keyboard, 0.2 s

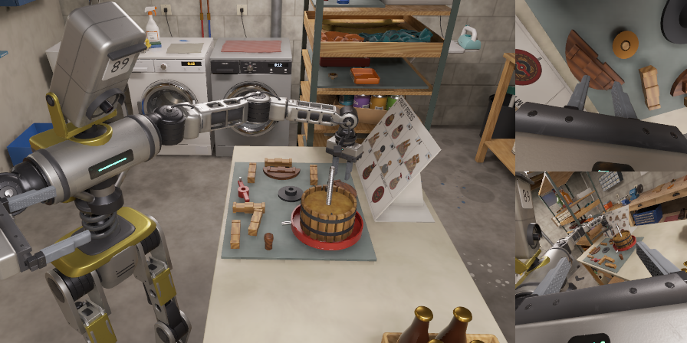R -321 423 546, 69 7 72, 68 25 -69, 110. L 283 756 1200, 0 100 0, -77 0 64, 37. Base. Camera 836, 0 53 85, 100 0 0

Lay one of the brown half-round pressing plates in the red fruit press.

L> a2 f3 w6 k4 q13 j2
